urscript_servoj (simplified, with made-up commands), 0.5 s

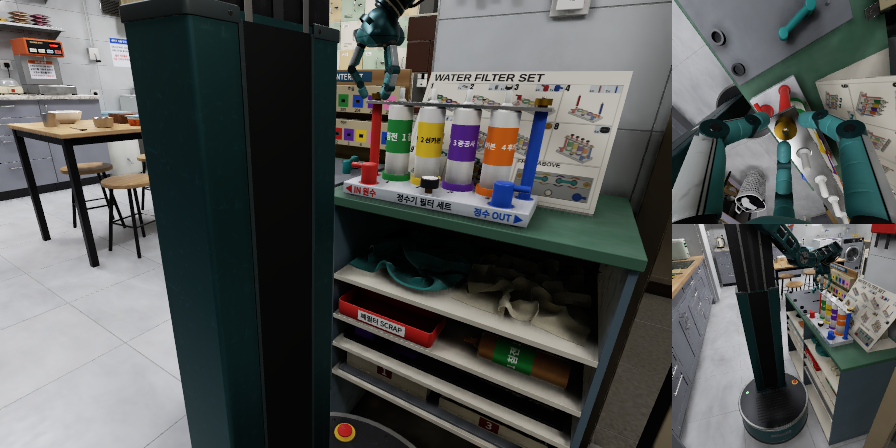R joints -113 37 60 40 -102 87, -171 423 975, 0 0 -100, 84 54 0, 39, tips 0 -28 152, 25 14 152, -24 14 153. Torso joints 824. Base. Camera 241 -335 983, -53 78 -35, 82 57 2
servoj([-1.9656, 0.6466, 1.0518, 0.7013, -1.7760, 1.5194])
rq_move(187)
set_thumb([0.000, -0.028, 0.152])
set_index([0.025, 0.014, 0.152])
set_middle([-0.024, 0.014, 0.153])
set_torso([0.824])
set_base([0.000, 0.000, 0.0000])

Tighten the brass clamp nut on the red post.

servoj([-1.9685, 0.6800, 0.9866, 0.6903, -1.8172, 1.4193])
rq_move(217)
set_thumb([0.000, -0.020, 0.152])
set_index([0.018, 0.011, 0.152])
set_middle([-0.014, 0.008, 0.153])
set_base([0.000, 0.000, -0.0002])
